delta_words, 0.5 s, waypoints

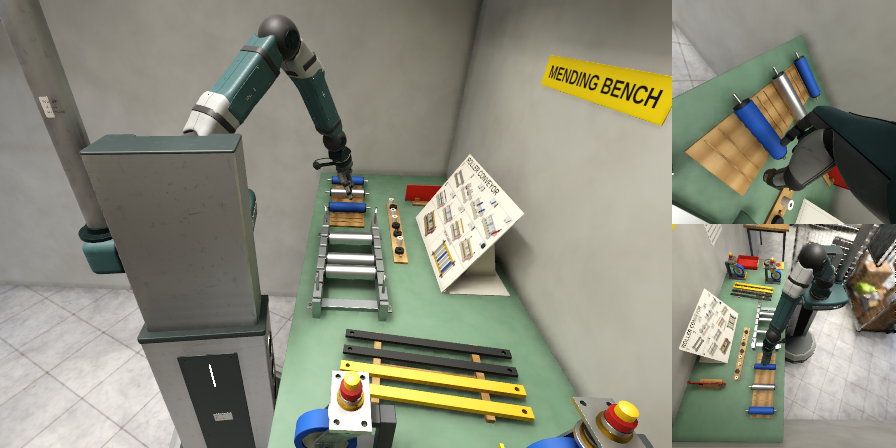R 66 552 1123, 32 91 -27, 10 25 96, 27, tips 15 18 124, 15 76 125, 7 43 74. Base. Camera 654, 1 52 86, 100 -2 0

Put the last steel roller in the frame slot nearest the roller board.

R left 23 away 128 tipaway 6 ccw 4 tipright 1t500500500i500500500m500500500 B500500500
